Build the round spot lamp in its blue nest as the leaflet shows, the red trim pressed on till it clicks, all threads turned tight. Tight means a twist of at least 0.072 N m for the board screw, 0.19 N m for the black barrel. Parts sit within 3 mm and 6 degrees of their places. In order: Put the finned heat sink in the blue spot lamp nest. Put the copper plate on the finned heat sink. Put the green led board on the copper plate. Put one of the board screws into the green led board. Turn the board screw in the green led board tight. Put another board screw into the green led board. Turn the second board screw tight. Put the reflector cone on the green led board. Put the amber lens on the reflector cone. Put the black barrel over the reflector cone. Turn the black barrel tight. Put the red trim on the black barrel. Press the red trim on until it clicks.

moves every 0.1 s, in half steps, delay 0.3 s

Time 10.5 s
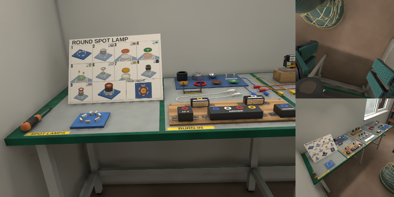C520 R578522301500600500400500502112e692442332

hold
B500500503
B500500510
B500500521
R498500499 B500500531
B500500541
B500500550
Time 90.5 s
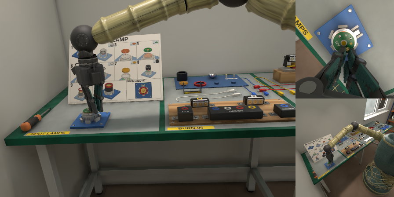C520 R449573438500600500577500564008e567487440

R502502518500398500500
R499502519500400500500
R499502519500400500500
R494500517500402500500
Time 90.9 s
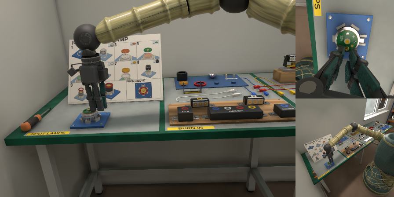C520 R451573441500600500510500600014e570493446

R492502514500416500494
R497502501500484500500
R506500490500558500500
R508496484502594501500e505462487
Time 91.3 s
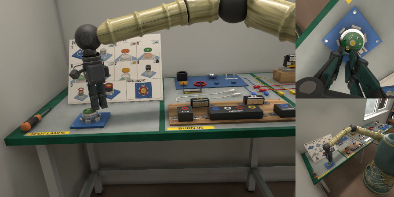C520 R450573445500600500440500580014e569500449

R505498482500600500500e501458481
R499498480500600500497e495464479
R498498482500602500500e493468478
R495498481500604500500e489468474
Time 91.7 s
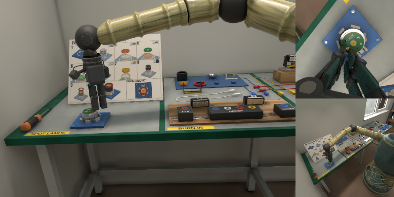C520 R451574443500600500477500597008e570494447

R490498481500604500500e484470470
R488498487500590500506e485476473
R497498497500516500500e500496496
R509498510499436502500
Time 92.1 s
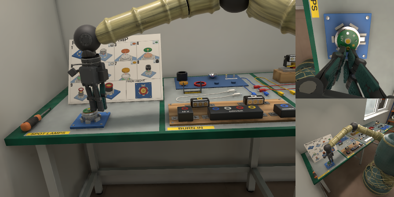C520 R450573439500600500553500585008e567487441

R512500518499402502500
R506500517500396500500
R502500516500396500500
R500502517500398500500e506528517
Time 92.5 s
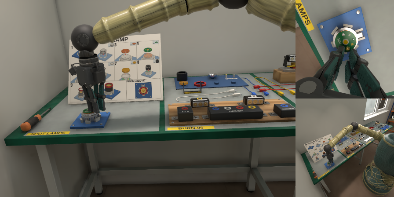C520 R451573440499600500539500592014e569490444

R497502520500400500500
R493500519500400500500
R492502514500416500494
R499500502500484500500
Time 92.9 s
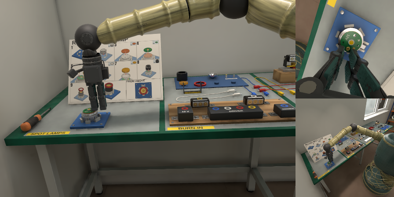C520 R451573443500600500472500596014e570497448

R506500490502560501500
R508500484502594501500
R505500482500600500497
R501498481498602499500e493464478
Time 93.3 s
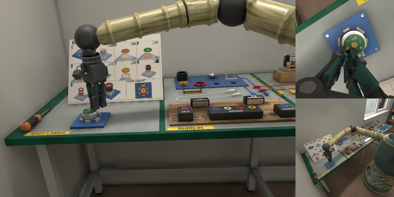C520 R450573445500600500451500587008e570498449

R497498480498604499500
R495500481500604500500
R489500483500602500500
R488498487500590500506
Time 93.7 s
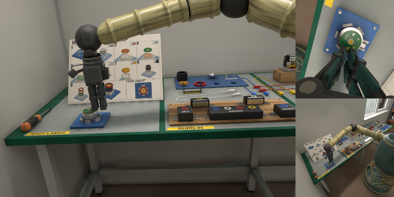C520 R451573441500600500516500599008e569491444

R496498499500516500500
R507498509500438500500
R511500517500402500500
R507498516500396500500e511528526
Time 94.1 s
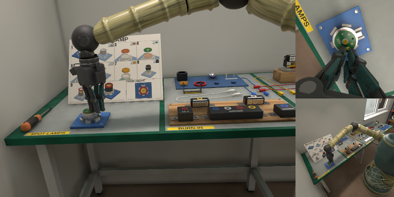C520 R449573438500600500573500568014e567487440

R502500518500396500500e511528521
R499502519500400500500e504532519
R497504518500400500500e502536518
R493500519500400500500e501532513
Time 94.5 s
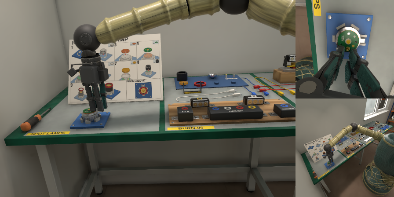C520 R451573441500600500510500599014e570493446

R494500515500414500494e498532512
R499500502500486500500e495482490
R506500490500562500500e499444474
R507496481500596500500e499446474
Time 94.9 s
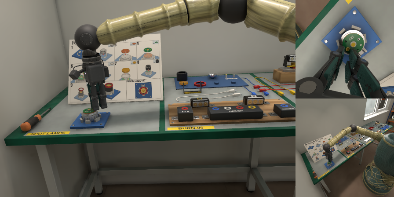C520 R450573445500600500439500579014e570501449

R505498481500602500500
R503498482500602500497
R497496480500600500505
R498498493500540500500
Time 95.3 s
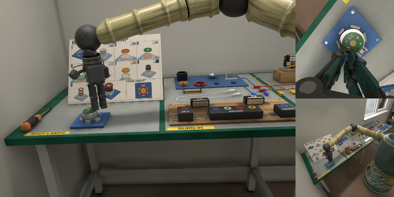C520 R451574443500600500479500598008e569490444

R503498510500458500500
R504500519500410500500
R497502518500398500500
R492502514500398500500
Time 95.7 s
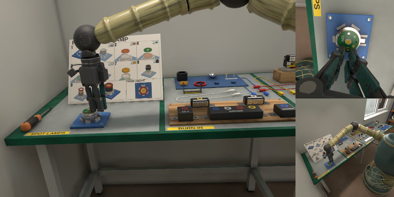C520 R451573441500600500522500598013e569488443

R490500515500398500500
R493500512500418500500
R497500507500458500500
hold
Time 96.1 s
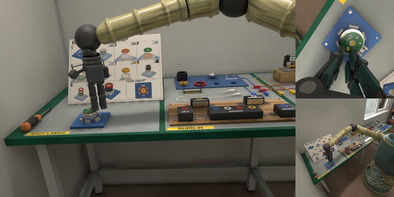C520 R450573445500600500448500586013e569497447

hold
hold
R505500491500544500495e503478493
R508500484500586500500e504462484
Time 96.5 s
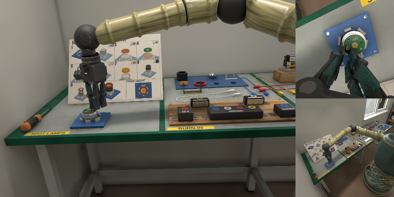C520 R449573446500600500426500568013e569499448

R507498481500600500500e503460482
R505500481500602500497
R501498481500602500500
R496498481500598500505
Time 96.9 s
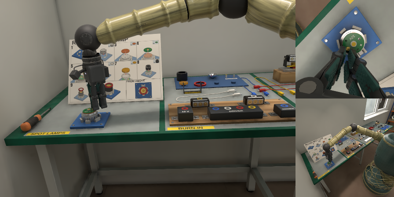C520 R451574443500600500470500595008e569492445

R497498492500540500500
R502498507500458500500
R504500519498410499500
R500502522500398500500e507532522
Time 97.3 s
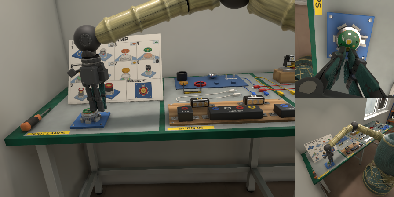C520 R451573440500600501527499596013e568487441

R494502517500398500500e502534518
R489500513500398500500e498548521
R492502510500438500495e499524508
R504502500500518500500e502486494
